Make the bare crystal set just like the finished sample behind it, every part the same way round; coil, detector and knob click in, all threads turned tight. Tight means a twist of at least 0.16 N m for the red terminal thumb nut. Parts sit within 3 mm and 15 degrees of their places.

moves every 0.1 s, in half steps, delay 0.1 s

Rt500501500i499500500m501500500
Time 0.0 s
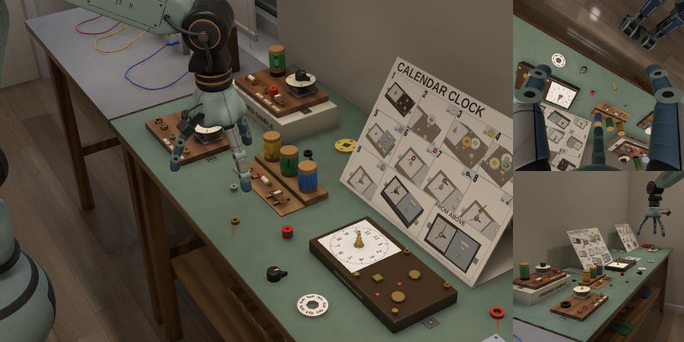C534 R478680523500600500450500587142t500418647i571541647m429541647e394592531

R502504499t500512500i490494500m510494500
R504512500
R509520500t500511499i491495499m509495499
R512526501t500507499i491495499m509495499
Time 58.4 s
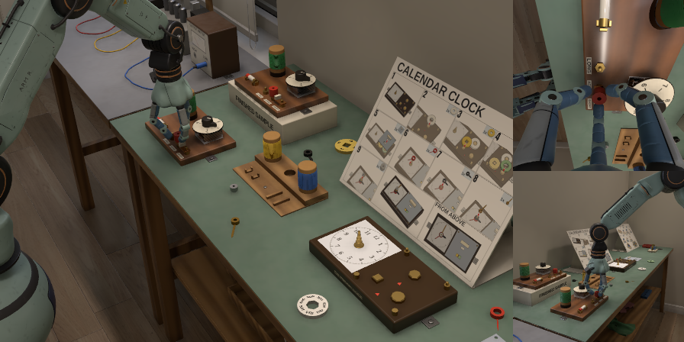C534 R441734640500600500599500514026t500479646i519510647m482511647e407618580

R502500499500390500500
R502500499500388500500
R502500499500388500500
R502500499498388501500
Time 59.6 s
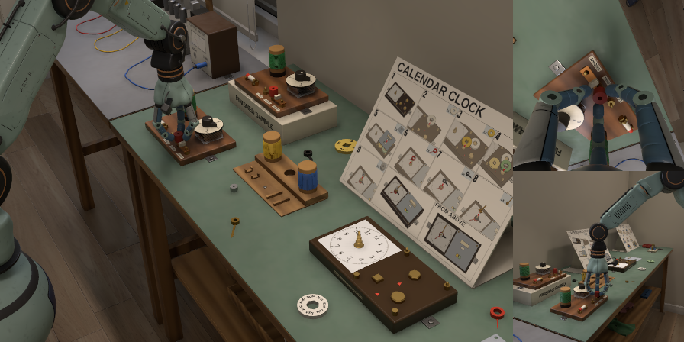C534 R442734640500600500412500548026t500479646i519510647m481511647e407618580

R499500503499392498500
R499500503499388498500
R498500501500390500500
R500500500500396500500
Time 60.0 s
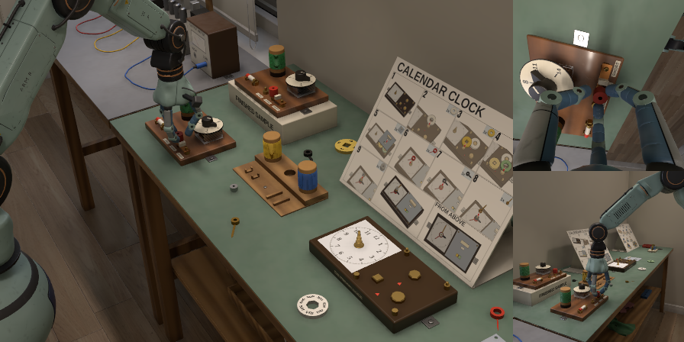C534 R442734641500600500405500468026t500479646i519510647m481511647e407618580

R500500500500434500500
hold
hold
R500500500500500500500
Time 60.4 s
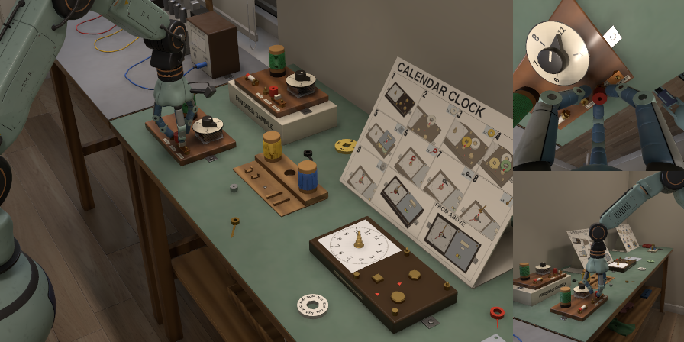C534 R442734641500600500432500426026t500479646i519510647m481511647e407618580

hold
Rt500504500i496498500m505497500
R500500500500502500500
R500500500500504500500t500504500i496498500
R500500500500506500500t500504500i499500500m501500499
R500502500500506500500t500504501
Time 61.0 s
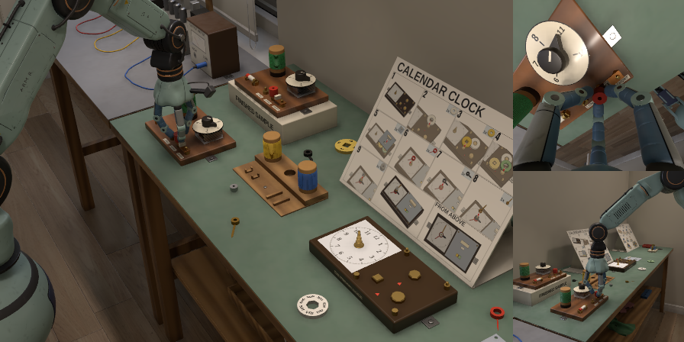C534 R442733641500600500432500427020t500483646i517509647m484509648e407618580

R501502502500514500500t500504500i500501499
R500500500500530500500t500501499i494497498m507496498
R501500497500564500500t500505497i488494495m512492495
R501500497500598500500t500509495i483491492m516490492
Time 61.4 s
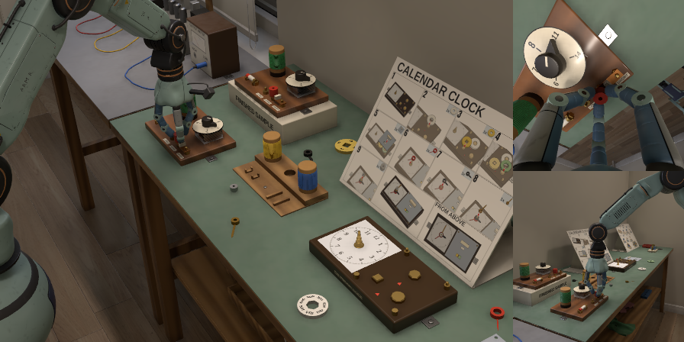C534 R442734641500600500423500436019t500486647i517509647m484510647e407618580

R501500497500612500500t500510495
R501500497500618500500i485493492m514492492
R501500497500618500500
R499500498500616500500
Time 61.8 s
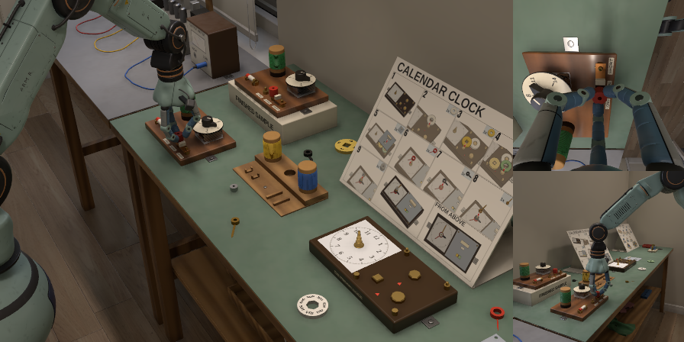C534 R442734640500600500401500510016t500486646i516508647m485508647e407618580

R499500498500616500500
R499500498500616500500
R499500498500616500500
R497500499500618500500
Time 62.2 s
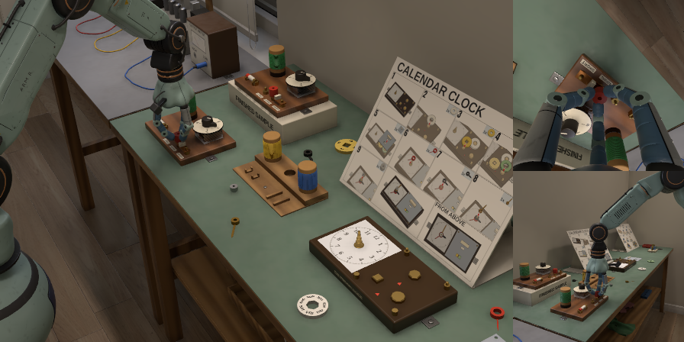C534 R442734640500600500444500583016t500486646i516508647m486508647e407618580

R497500499500618500500
R498500501500618500500
R498500501500618500500
R498500501500618500500
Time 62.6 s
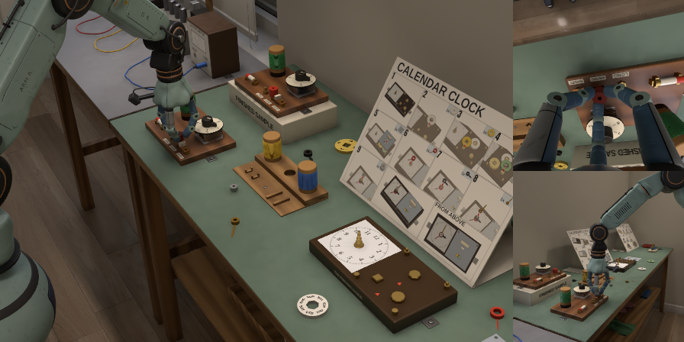C534 R442734640500600500528500596016t500485646i516508647m486508647e407618580

R498500501500616500500
R499500503502616499500m513493493
R499500503502616499500
R499500503500616500500
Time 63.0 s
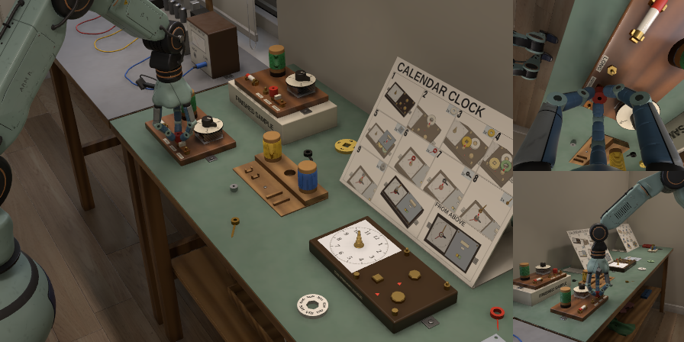C534 R441734640500600500592500539016t500485646i516507646m485508647e407618580

R500500504500616500500
R502500504500618500500
R502500504500616500500
R502500504500616500500
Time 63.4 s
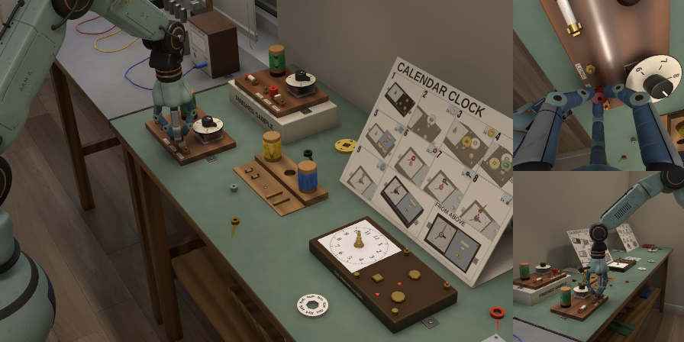C534 R441734641500600500589500454016t500485646i515508646m485508647e407618580

R502500504502618499500
R503500501502618499500
R503498501500618500500
R503500501500610500500
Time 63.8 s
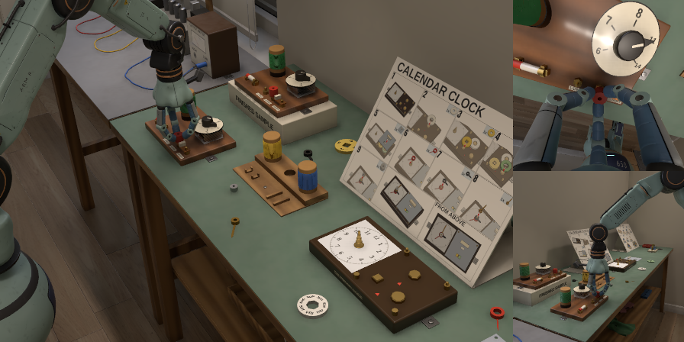C534 R441734641500600500522501403016t500486646i515508646m485508647e407618580

R503500501500568500500
R503498501500524500500
hold
hold
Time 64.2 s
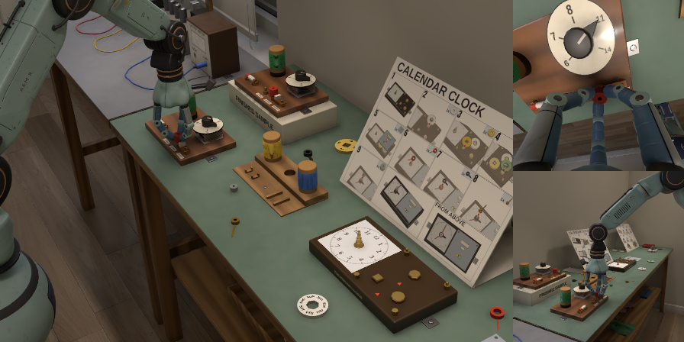C534 R442734641499600500470500405016t500486646i515508646m485508647e407618580

R500498500499496498500t500508496i489495495m511495495
R500498500499488498500t500503499i496498499m504498499
R500498500500450500500t500499500i501500500m499501500
R500498500500410500500t500497500i503501500m497502500
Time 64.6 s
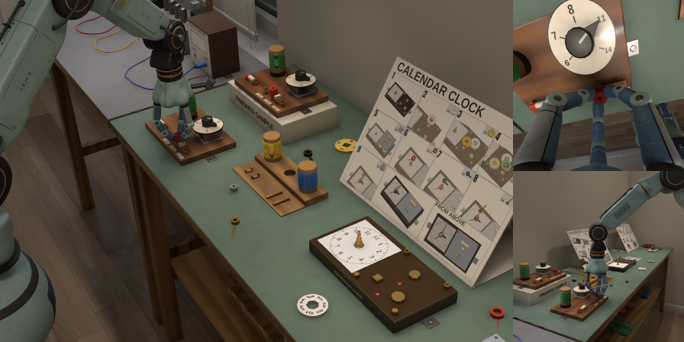C534 R442734641500600500473500404017t500486646i516509647m485508647e407618580

R500500500500394500500t500496499i504501499m497502499
R497500499500392500500
R497500499500388500500t500498500i501501500
R499500498498388501500t500498501m500501500
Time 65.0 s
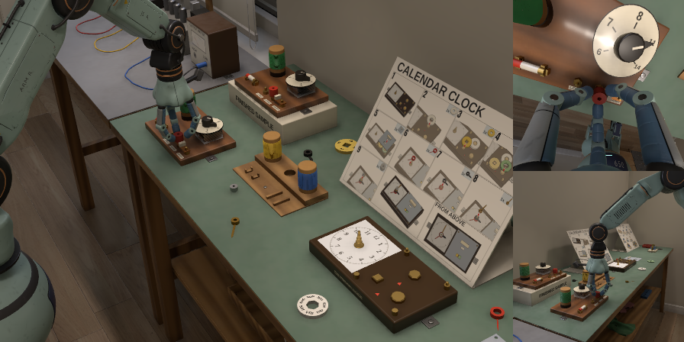C534 R441734641500600500544500410024t500482646i519510646m481510647e407618580

R499500498498390501500t500498501
R499500498500390500500
R499500498500388500500
R501500497498388501500t500499500
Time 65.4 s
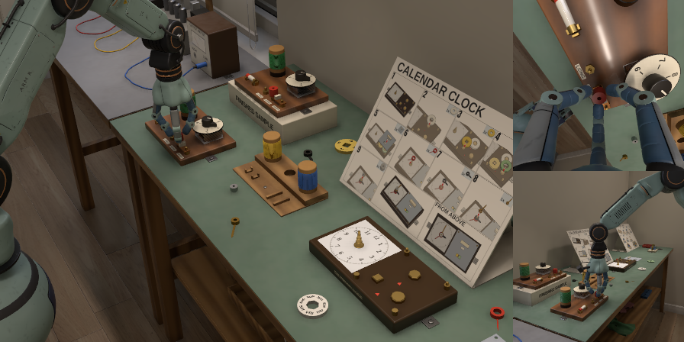C534 R441734641500600500596500473026t500480646i519511647m481511647e407618580

R501500497498390501500
R501500497501390502500
R500500500501390502500
R502500499500390500500
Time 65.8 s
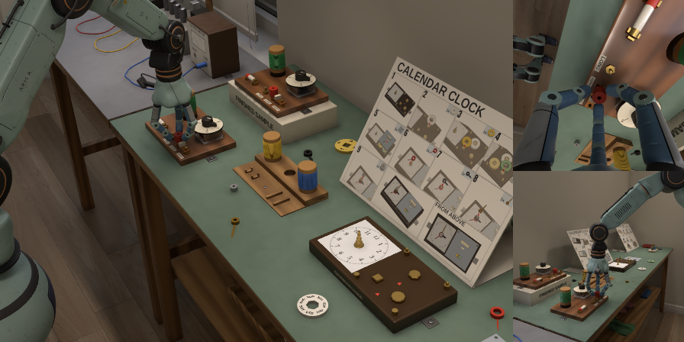C534 R441734640500600500585500553027t500479646i519511647m481511647e407617580

R502500499499392498500
R502500499500388500500
R500500500498388501500
R502500499500390500500
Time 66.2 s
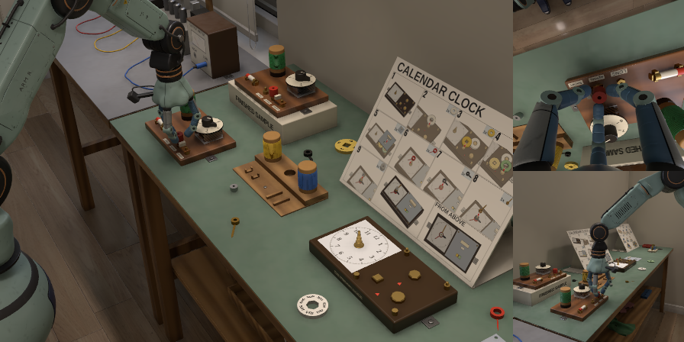C534 R442734640500600500517500598027t500479646i519511647m481511647e407617580

R503500501500390500500
R503500501500388500500
R501500502499390498500
R501500502499390498500
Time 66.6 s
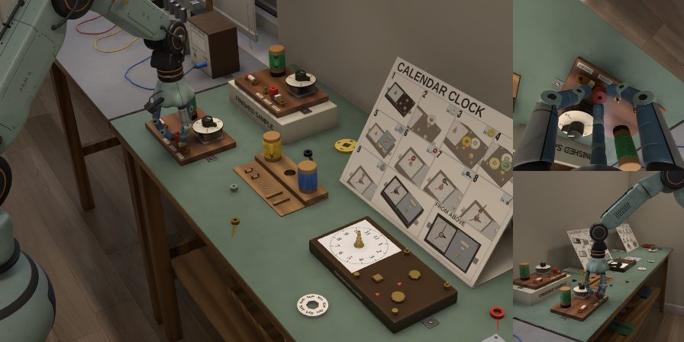C534 R442734640500600500439500579027t500479646i519511647m481511647e407618580

R501500502500388500500
R501500502500390500500
R501500502500388500500
R499500503500390500500
